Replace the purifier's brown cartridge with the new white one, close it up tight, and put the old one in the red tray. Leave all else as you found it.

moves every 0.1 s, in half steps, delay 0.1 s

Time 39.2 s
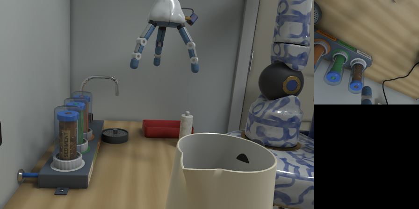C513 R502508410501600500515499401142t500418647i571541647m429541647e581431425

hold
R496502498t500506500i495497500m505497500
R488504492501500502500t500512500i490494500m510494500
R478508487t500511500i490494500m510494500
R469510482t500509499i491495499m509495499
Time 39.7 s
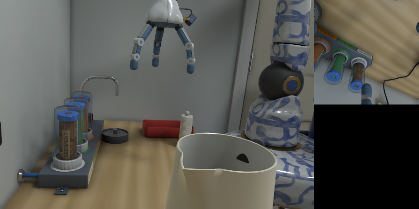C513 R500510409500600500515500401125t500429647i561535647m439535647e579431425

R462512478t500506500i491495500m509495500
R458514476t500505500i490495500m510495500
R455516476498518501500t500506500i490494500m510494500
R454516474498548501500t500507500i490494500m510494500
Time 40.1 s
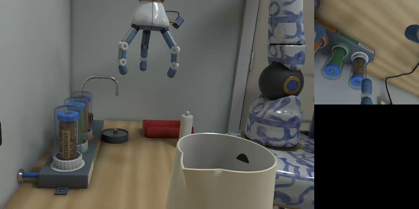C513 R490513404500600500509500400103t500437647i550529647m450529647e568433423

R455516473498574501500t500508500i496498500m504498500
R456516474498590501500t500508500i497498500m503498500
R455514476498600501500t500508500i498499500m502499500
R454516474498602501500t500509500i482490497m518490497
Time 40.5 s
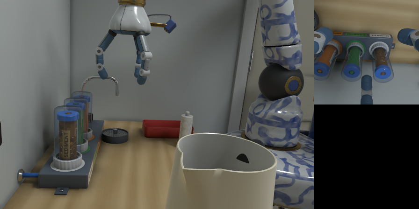C513 R480516398500600500447500416087t500447647i544526647m456526647e557436420

R455516473498602501500t500498500i499499500m501499500
R455516473498602501500t500502500i501500500m499500500
R455516476498600501500t500499500i508504501m492504501
R455516476498600501500t500501500
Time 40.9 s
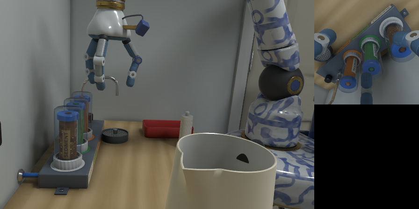C513 R470520392501600500402501478080t500450647i541523647m459523647e547441414

R456514474498600501500
R455514476498602501500
R458514476500602500500
R462514478500600500500
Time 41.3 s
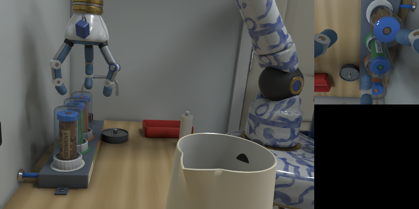C513 R460524387501600500416501554084t500450647i543525647m457525647e538448407

R469512482500576503500
R475508487500542503500
R486504493498514501500
hold
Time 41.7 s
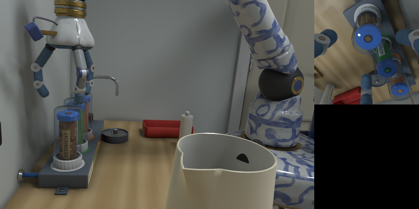C513 R455526383500600500441500581084t500450647i543525647m457525647e533453404

hold
hold
hold
R500506500500528500500t500503500i497499500m503499500
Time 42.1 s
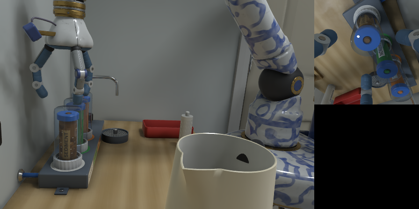C513 R455526384500600500441500581084t500450647i543525647m457525647e533452404

R498514501500554500500t500505500i496498500m504498500
R498524501500554500500t500505500i496498500m504498500
R500530500500540500500t500505500i496497500m504497500
R500530500500524500500t500505500i496497500m504497500
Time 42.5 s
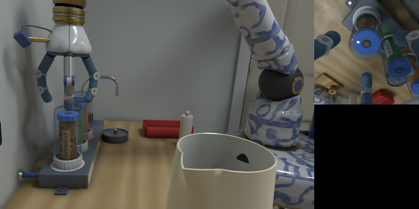C513 R454531384500600500474500597074t500455647i539523647m461523647e533454402

R500528500500510500500t500505500i496497500m505498500
R501522502t500505500i495498500m505498500
R500512500t500506500i495498500m505498500
Rt500506500i495498500m505497500
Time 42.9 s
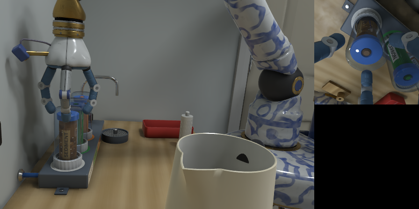C513 R454535384500600500479500598061t500462647i534520647m466520647e532454401

Rt500506500i495497500m505497500
Rt500506500i495497500m505497500
Rt500501500i495497500m505497500
Rt500511496i487492495m513492495
Rt500529487i466480481m533480481
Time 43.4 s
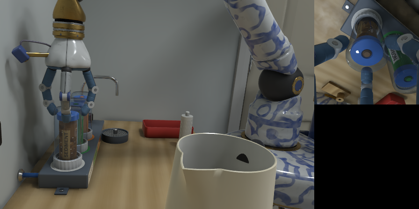C513 R454536384500600500479500598051t500466647i530517647m471517647e532454401

Rt500543474i452472461m547473461
Rt500545471i450471456m549472456
R501498502500492500500i451470456
R500498503501452502500t500543472
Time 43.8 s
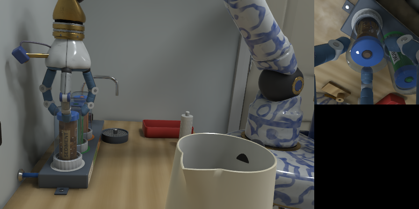C513 R454536383500600500476500597048t500469646i528519646m472516646e532454401

R500496503501406502500t500543473
R500496503500386500500i453467457m550473457
R500496503502384499500
R500496503502382499500
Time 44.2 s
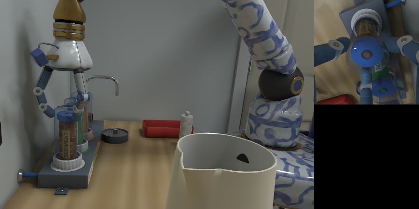C513 R454536384500600500415500552048t500469646i527518646m472516646e531454405

R498496501500380500500
R498496501500382500500
R500496500501384502500
R500496500501382502500
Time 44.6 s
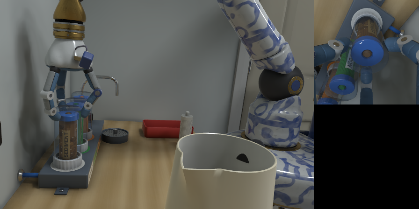C513 R454536384500600500406500466048t500469646i527518646m472516646e530453410

R500496500500384500500
R500496500502382499500
R500496500503382500500
R500496500501384502500
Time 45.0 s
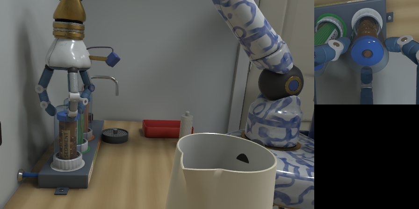C513 R454536384500600500469500405048t500469646i528518646m472516646e528454414

R500496500500384500500i453467457m550473457
R502496499500384500500
R502496499501384502500
R502496499501384502500
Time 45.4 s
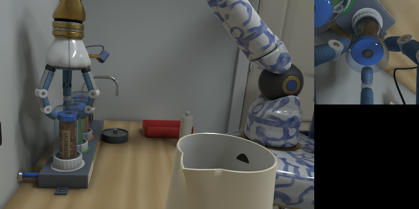C513 R454535384500600500554500416048t500469646i528517646m473517646e526455419

R503496500503384500500
R503496500503384500500
R503496500500392500500
R501496502500436500500
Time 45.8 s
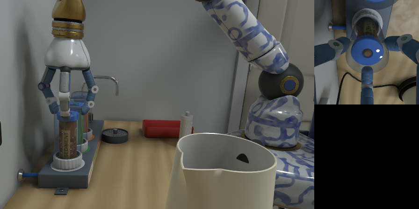C513 R454535384500600500599500487048t500469646i529517646m473517646e524457423

R501496502500478500500
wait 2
Rt500535482i459474471m541477471
R501494502t500513496i484489494m516491494
Rt500499500i500500501m500500501
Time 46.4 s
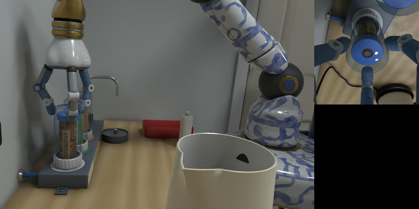C513 R454535384501600500600499497048t500469646i529517646m473517646e524457424

R501492502t500499500i501500500m499500500
R501492502t500499500i501500500m499501500
R501492502501508502500t500499499i501501499m500501499
R501490502500550500500t500497499i503502499m498502499
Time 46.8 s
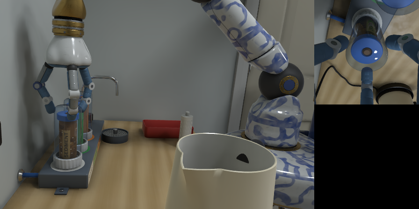C513 R454534384500600500600500496054t500465646i531518647m470518647e524457423

R500490500498594501500
R500494500498612501500i502501500
R502498499500616500500m498500500
R500500500499618498500t500500501
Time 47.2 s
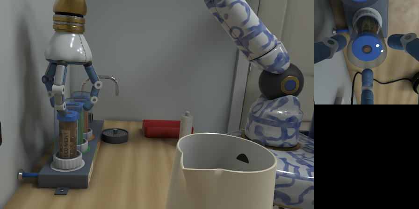C513 R454533384500600500574500432060t500462645i533520646m468520646e527455419

R500500500497614500500t500499501
R501500502498614501500
R500500500500616500500
R500500500500616500500
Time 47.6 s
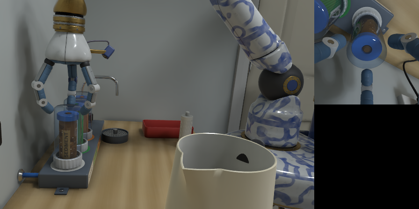C513 R454533384500600500483500402061t500462646i534520646m467519646e529454415

R500500500500616500500
R500498500497614500500
R500500500497616500500
R501500502500616500500
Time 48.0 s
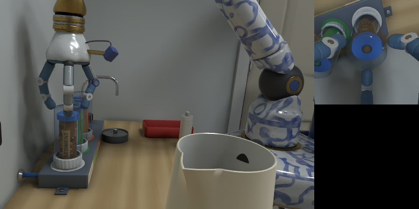C513 R454533384500600500418500443061t500462646i534520646m467519646e530453411

R502498499500614500500
R500498500500616500500
R500500500498616501500
R500504500498616501500
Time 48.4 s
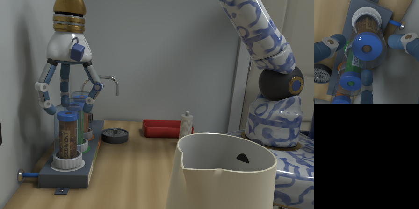C513 R454532384500600500404500528061t500462646i534520646m467519646e532453406

R501506502500614500500
R501508502499616498500
R500508500500606500500
R500504500500564500500
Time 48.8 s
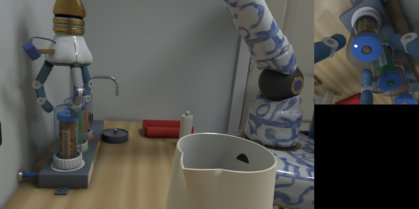C513 R454534384500600500461500592061t500462646i534520646m467519646e532454401

R500500500500522500500
hold
hold
R500500500t500502500i498499500m501499500
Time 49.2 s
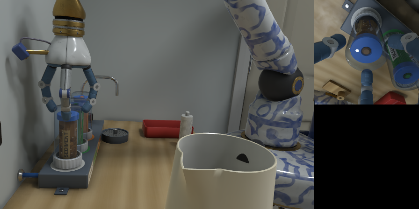C513 R454534384500600500479500598061t500462646i534520646m467519646e533454401

R500502500t500505500i497498500m503498500
Ri497497500
R500502500t500504500i497497500m503498500
Rt500499500i496498500m503498500
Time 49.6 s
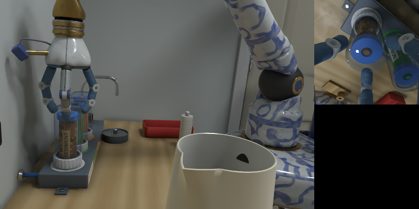C513 R454535384500600500479500598054t500465647i531518646m470518646e532454401

R501500502500492500500i501500500
R501500502500450500500t500506499i495497499m505497499
R500500500500406500500t500513497i488493496m511494497
R500498500500390500500t500516495i481488493m517491493
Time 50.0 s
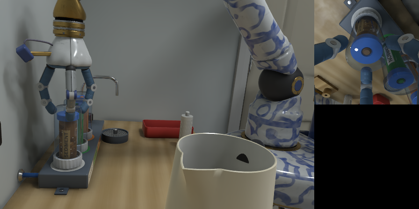C513 R454535384500600500444500583051t500466647i530518646m472516646e532454403

R500498500500386500500
R500498500500384500500
R500498500500384500500
R500498500500384500500
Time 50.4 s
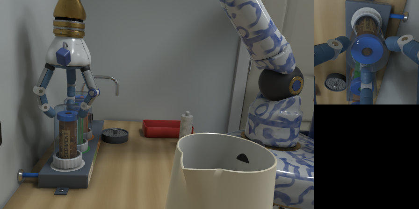C513 R454535384500600500400500509050t500467646i529518646m472516646e531453408

R502498499501384502500
R502498499501384502500
R502498499502384499500
R502498499502384499500
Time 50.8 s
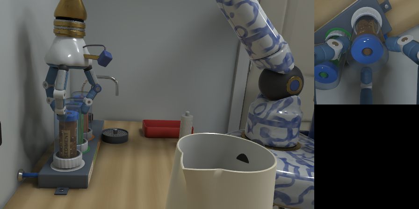C513 R454535384500600500430500428050t500467646i528519646m472516646e529454412

R502498499502384499500
R502498499502382499500t500513496i484487494m518492494
R502498499500382500500
R503498500500386500500
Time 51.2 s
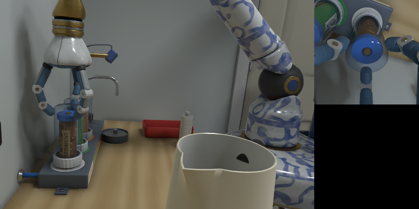C513 R454534384500600500513500401050t500467646i528518646m472516646e527455417

R503498500503386500500
R503498500503384500500
R501498502500384500500
R501498502500386500500
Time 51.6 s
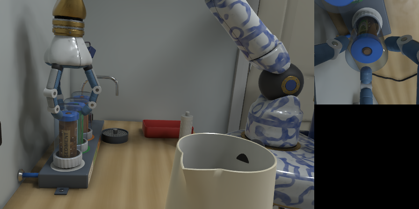C513 R454534384500600500585500447050t500467646i529518646m472515646e525456421

R501498502502392499500i484487493m518494493
R501498502502434499500
R501498502500476500500
hold
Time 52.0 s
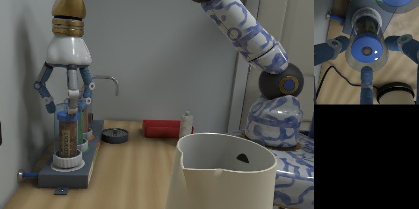C513 R454534383501600500600499498050t500467646i529517646m473516646e524457423

hold
Rt500511497i488491496m513495496
R500496503t500504499i496497499m504498499
R500494503t500499500i501500500m499500500
R500492503500510500500t500499500i501500500m499501500
R500488503498552501500t500498500i501501500m499501500
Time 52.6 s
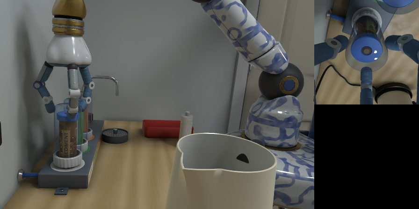C513 R454534384501600500600499495054t500465647i531518647m470517646e524457423

R500488500498596501500t500498500i502501500m499501500
R500492500500612500500t500497500m498500500
R500496500500614500500i502501500
R500500500500616500500
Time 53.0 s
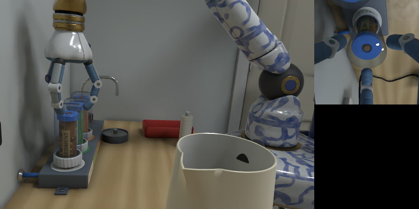C513 R454532384500600500566500425059t500462647i532519647m468518646e527455419

R500500500500616500500m499501500
R500500500498616501500i501500500m499501500
R503500500498618501500m499501500
R501498502499616498500m499501500
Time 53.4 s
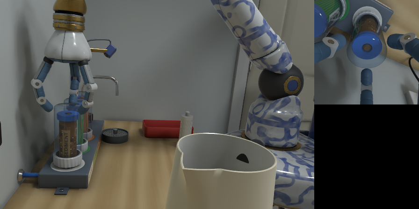C513 R454532384500600500482500402060t500461647i533519647m467519646e529453415

R500500500499616498500
R500500500498616501500
R500500500498614501500
R500500500500616500500
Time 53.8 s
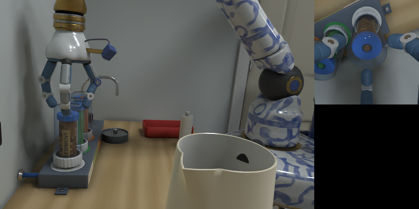C513 R454532384500600500412500452061t500461647i533519647m467520646e530453411

R500500500499616498500
R500498500498616501500
R501500502498616501500
R500502500500614500500
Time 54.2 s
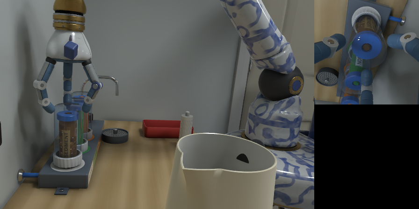C513 R454532384500600500408500538061t500461647i533519647m467520646e532453406

R500504500500616500500
R500508500500616500500
R501508502498608501500
R500506500498566501500
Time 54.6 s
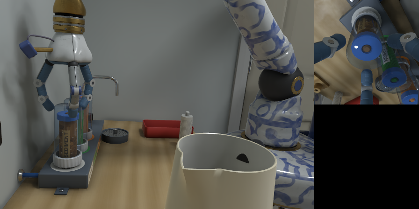C513 R454533384500600500470500595061t500461647i533519647m467520646e533454402

R500500500500522500500
hold
hold
R500500500t500503500i497499500m502498500
R500502500t500505500i496498500m504497500
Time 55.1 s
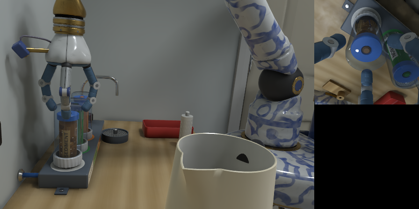C513 R454534384500600500479500598060t500462647i533519647m467519646e533454401

Rt500505500i496498500
R501502502t500505500i496497500m504498500
Rt500501500i499500500m501500500
R500500500500492500500t500506498i493496498m507496498
R500500500500450500500t500512496i486492495m513492496
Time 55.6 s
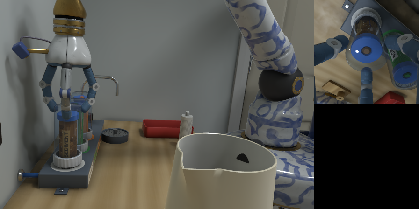C513 R454534384500600500478500598053t500465647i530518647m470517647e533454401

R500500500500406500500t500516495i481489493m518489493
R501500502500388500500
R501498502502386499500i483489493m517490493
R500498500502384499500
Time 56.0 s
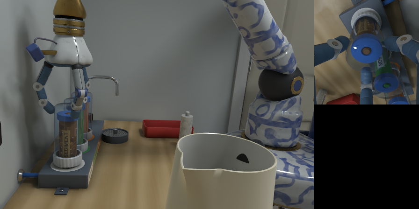C513 R454534384500600500421500561050t500467646i529517646m471517646e532453405

R500498500500382500500
R501498502500386500500
R500498500501386502500
R500498500501384502500
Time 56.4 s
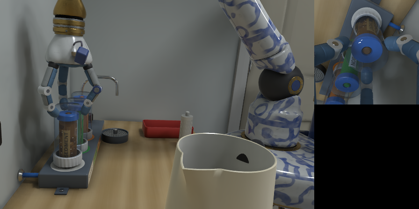C513 R454534384500600500403500476050t500467646i528517646m471517646e530453410

R500498500502382499500
R500498500502386499500
R500498500500384500500
R500498500500384500500
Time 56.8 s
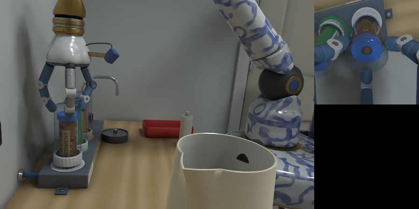C513 R454534384500600500458500409050t500467646i528517646m471517646e528454414

R500498500501386502500
R500498500501386502500
R500498500502384499500
R500498500502384499500
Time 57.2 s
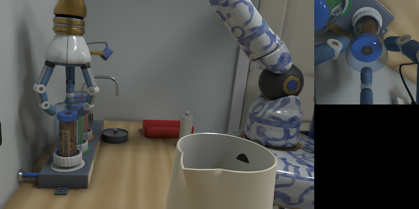C513 R454534384500600500544500410050t500467647i528517646m471516646e526455419

R500498500500384500500i484488494m518490493
R502496499500384500500
R502494499501394502500
R500494500501434502500
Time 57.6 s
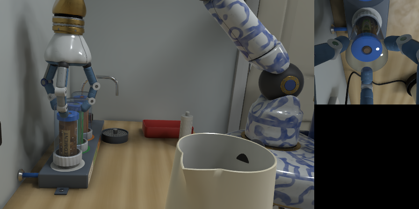C513 R454533384500600500598500478050t500467646i529517646m472517646e525456423

R501498502500478500500
R500500500
hold
R500496500
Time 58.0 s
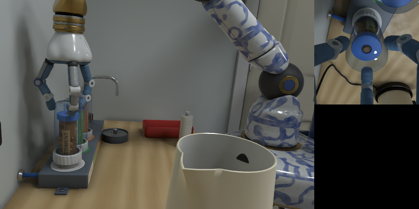C513 R454533384500600500600500497050t500467646i529517646m472517646e525456423

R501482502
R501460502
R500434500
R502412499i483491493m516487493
